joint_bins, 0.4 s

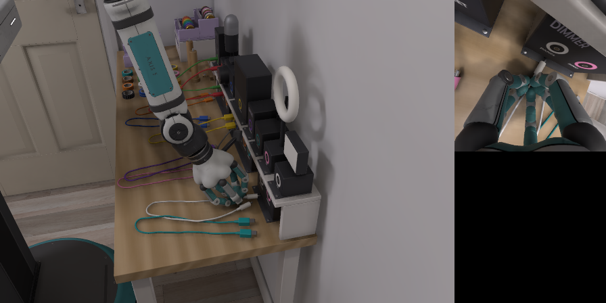R joints 23 69 96 -24 -16 120, 632 -208 14, 49 -9 -87, -43 -89 -15, 10, tips 0 -15 145, 11 -4 143, 8 10 144, -6 10 143, -10 -5 143. Torso joints 820. Base. Camera 469 -896 682, 16 78 -60, 97 -22 -2

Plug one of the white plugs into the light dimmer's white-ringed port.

130 124 143 138 117 115 9 128 129 127 128 128 128 128 128 128 129 127 128 129 128 128 128 128 128 128
